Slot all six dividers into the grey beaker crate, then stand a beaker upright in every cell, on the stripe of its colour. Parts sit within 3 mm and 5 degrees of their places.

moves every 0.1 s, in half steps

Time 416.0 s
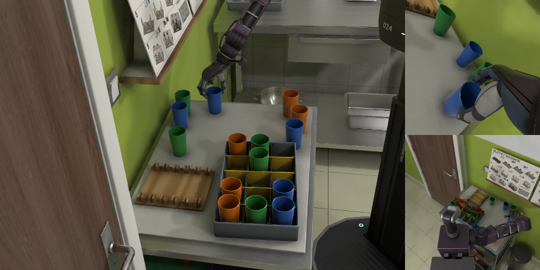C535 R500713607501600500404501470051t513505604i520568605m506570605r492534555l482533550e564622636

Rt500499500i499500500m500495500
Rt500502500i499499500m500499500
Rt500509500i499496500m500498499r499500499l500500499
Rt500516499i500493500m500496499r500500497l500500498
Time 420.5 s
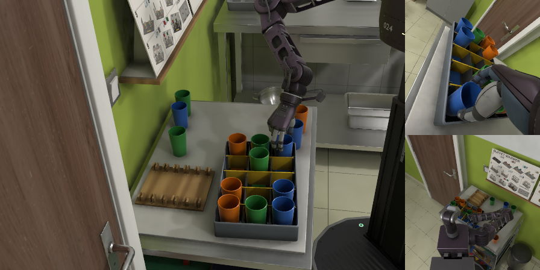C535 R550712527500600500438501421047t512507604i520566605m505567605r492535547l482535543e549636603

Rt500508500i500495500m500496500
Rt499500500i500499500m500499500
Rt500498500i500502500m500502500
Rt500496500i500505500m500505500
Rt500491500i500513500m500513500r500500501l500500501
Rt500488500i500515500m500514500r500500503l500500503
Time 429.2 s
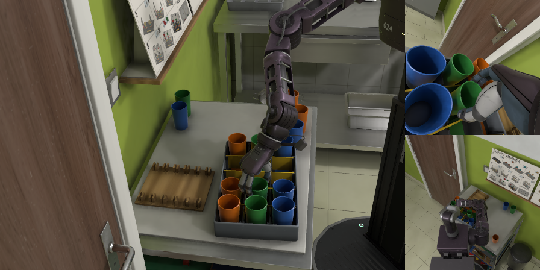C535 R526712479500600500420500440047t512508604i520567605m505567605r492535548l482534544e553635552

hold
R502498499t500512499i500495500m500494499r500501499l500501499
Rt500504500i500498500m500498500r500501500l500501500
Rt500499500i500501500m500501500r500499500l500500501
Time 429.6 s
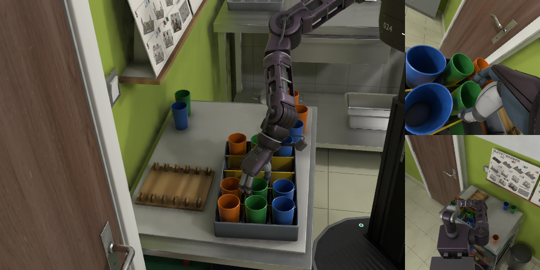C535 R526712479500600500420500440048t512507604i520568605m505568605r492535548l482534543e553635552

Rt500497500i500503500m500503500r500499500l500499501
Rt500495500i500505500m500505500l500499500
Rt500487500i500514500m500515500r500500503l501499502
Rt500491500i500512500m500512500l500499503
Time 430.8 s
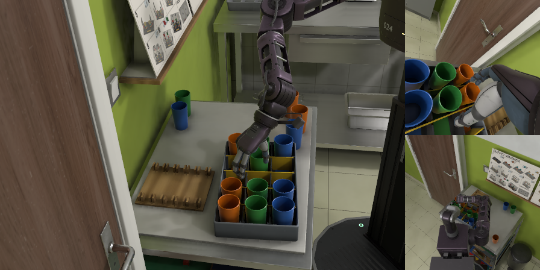C535 R524697483500600500418500443073t512496604i520582605m505582605r492534555l482533549e547625559

R453492597500522500500e476484575
R451504603500524500500
R451510603502524499500
R451510603502524499500
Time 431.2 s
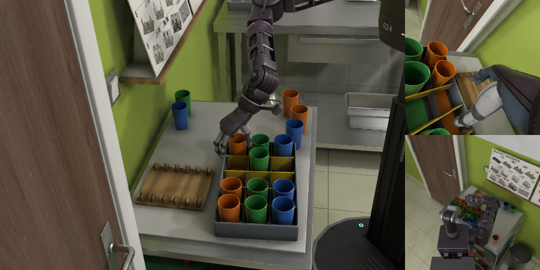C535 R514697503500600500410500457073t512496604i520582605m505582605r492533555l482533550e544623574

R452510600500524500500
R451510603500524500500e498496567
R451510603500524500500e500494562
R451508603503524501500e504496560
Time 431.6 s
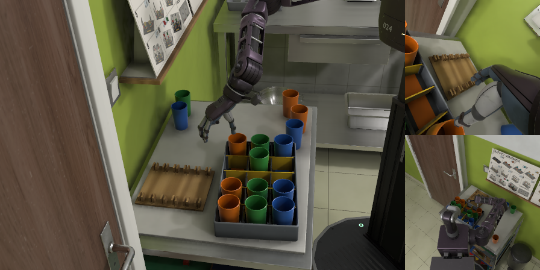C535 R502699526500600500403500474073t512496604i520582605m505582605r492533555l482533550e543623588

R452508600501524502500e506500555
R450508601500524500500
R451510603500524500500
R451510603500524500500
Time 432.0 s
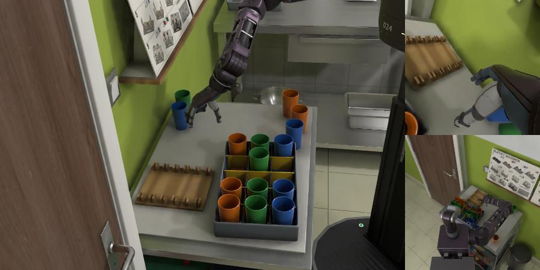C535 R493701544500600500401500489073t512496604i520582605m505582605r492533555l482533550e545623599

R450508601501524502500
R450508601501524502500e507500530
R452508600502524499500e506502522
R452508600500524500500e506504517
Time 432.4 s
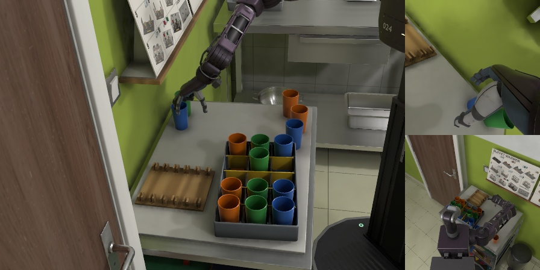C535 R481703568501600500400501508073t512496604i520582605m505582605r492533555l482533550e546624606

R453508602500522500500
R456508594501520502500
R465504572501518502500
R477504546501512502500
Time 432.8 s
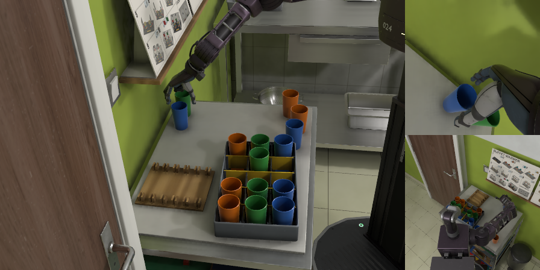C535 R472705585500600500402500521073t512496604i520582605m505582605r492533555l482533550e547626607

R490500520
hold
hold
hold
R502516495t500505500i500496500m500495500
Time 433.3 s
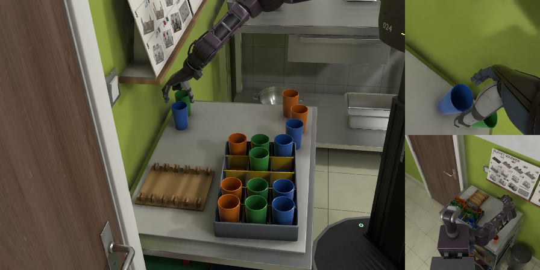C535 R471705587500600500402500522073t512496604i520582605m505582605r492533555l482533550e547627607

R502534490500502500500
R500538491i500496500m500495500
R502528495t500504500i500496500m500495500
R502514499t500505500i500496500m500495500
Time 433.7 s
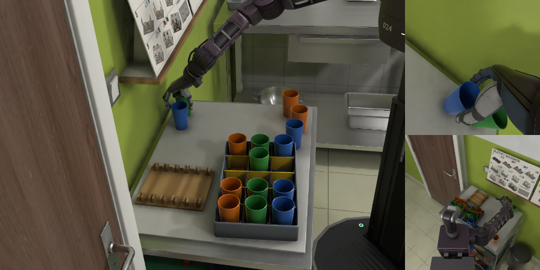C535 R471712585500600500403500523063t512502605i520577606m505577605r492533555l482533550e547632602

Ri500496500m500495500
R504498500t500504500i500496500m500495500
R504498500t500504500i500496500m500495500
Rt500504500i500496500m500495500
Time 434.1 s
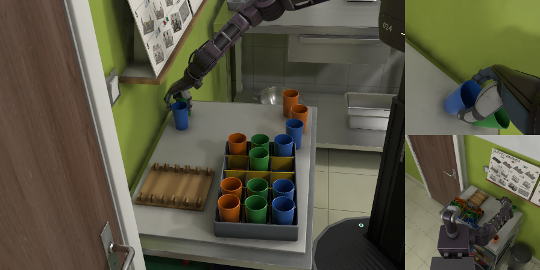C535 R471713585500600500403500523052t512506605i520572606m505571605r492533555l482533550e548633602

Rt500504500i500496500m500495500
Rt500499500i500495500m500500499
Rt500501500i500500499m500499500
Rt500508500i500498500m500497499r500500499
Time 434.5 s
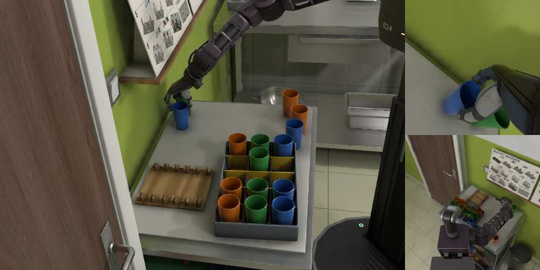C535 R471713585500600500403500523051t512506605i520569605m505569605r492533555l482533550e548633602

Rt501515499i500496500m500493499r500500498l501500498
Rt501517499i499494500m500492499r500500497
Ri499493499
R504488498t501515498i499492499m500490498r500500498l501500498
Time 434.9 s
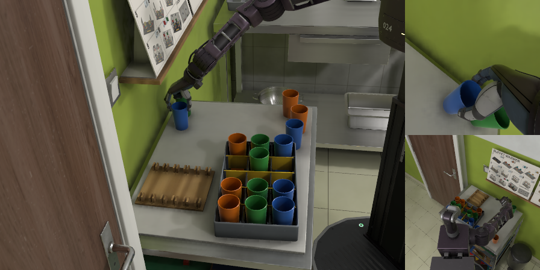C535 R471713585500600500403500523047t513509605i520569605m505569605r492533553l483533548e548633602

R504472498r500500498
R506446493500498500500r500500498l500500498e494460525
R513416485500496500500e497438541
R528404469500494500500t500516498m500491498r500500498l500500498e502432547
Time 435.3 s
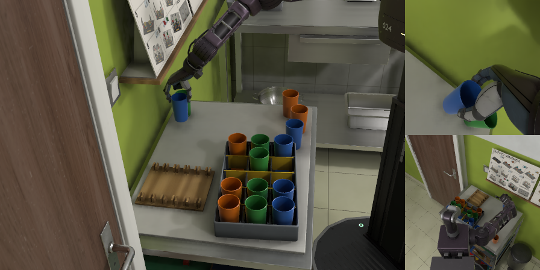C535 R472701584500600500402500521047t513509604i520569605m505568605r492533551l482533546e547625607

R547410449500488500500
R560430430502484499500
R569454417502480499500r500501498l500501499
R576474407499480498500
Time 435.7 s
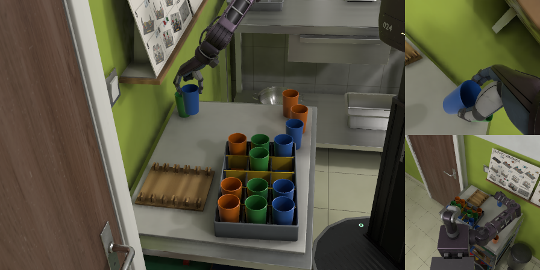C535 R484688570500600501400500510047t513509604i520569605m505568605r492534549l482533544e548616614

R577484404499478498500e497488493
R578488406499478498500e492488482
R578488406500478500500e489494472
R578488406500478500500e488494470
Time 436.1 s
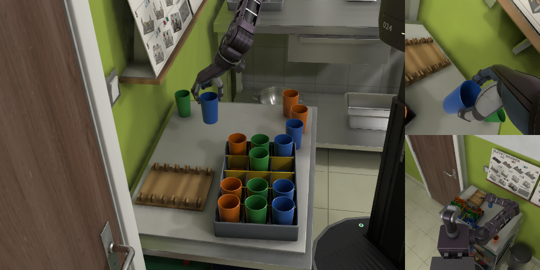C535 R499686551500600501400500495047t513509604i520569605m505568605r492534548l482534544e547615611

R578488406500480500500
R577488409499480498500
R576486407499478498500
R577490409500478500500e487500440
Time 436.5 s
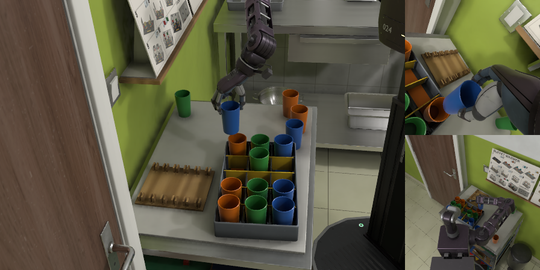C535 R514684533500600500402500480047t513509604i520569605m505568605r492534548l482534544e544615602

R576488407500480500500e487494431
R577488404500478500500
R578490406499478498500
R576486407499478498500e497482418
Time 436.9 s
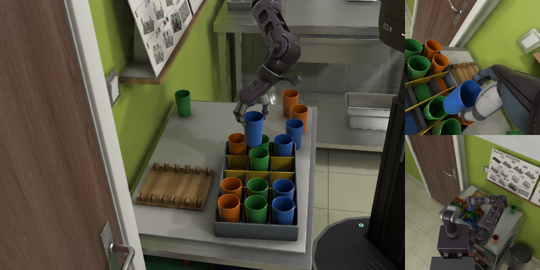C535 R529682514501600500406501466047t513509604i520569605m505568605r492534548l482534544e542614587

R577488409500480500500e501478409
R575494410500480500500e507476406
R572508413500480500500e515486405
R554520435500484500500e513498428
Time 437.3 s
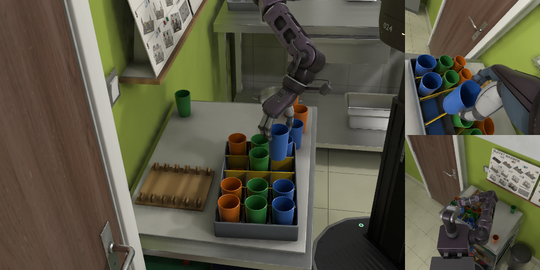C535 R543682496500600501412500453047t513509604i520569605m505568605r492534548l482534544e543610568

R532532465
R513530490
R504516498
hold
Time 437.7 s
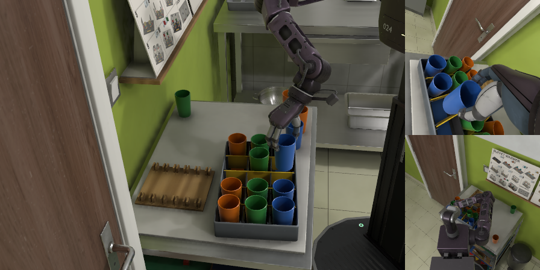C535 R545687494500600501413501451047t513509604i520569605m505568605r492534548l482534544e545613563

hold
hold
R503514501
R501534502
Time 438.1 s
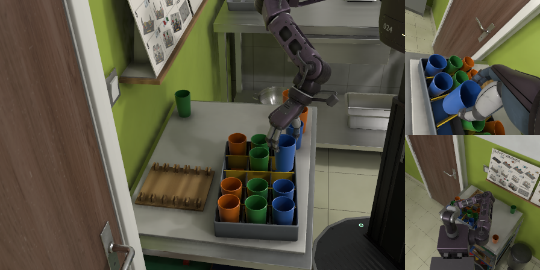C535 R545689494501600500413501451047t513509604i520569605m505568605r492534548l482534544e545614563

R501564502
R501586502e510554489
R503592501499498503500e514566491
R503580501e515574504
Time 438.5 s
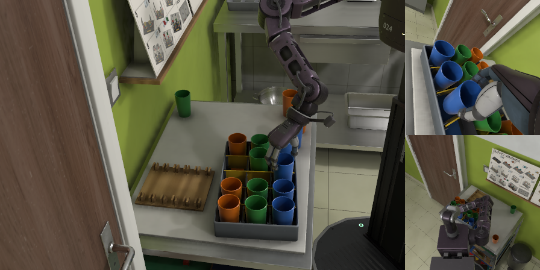C535 R545705494500600500413500451047t513509604i520569605m505568605r492534548l482534544e547624561

R504558500498500501500
R503536501
hold
R502504499
